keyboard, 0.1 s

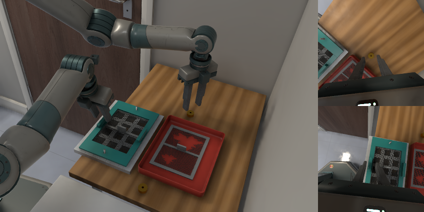R -148 696 727, 14 94 32, 93 -1 -37, 34. L 163 700 811, 0 100 0, 85 0 53, 45. Base. Camera 1515, 4 66 75, 100 -6 0

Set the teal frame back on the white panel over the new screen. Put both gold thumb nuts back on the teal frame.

R> d11 r3 s18 k3 q9 l2 z4
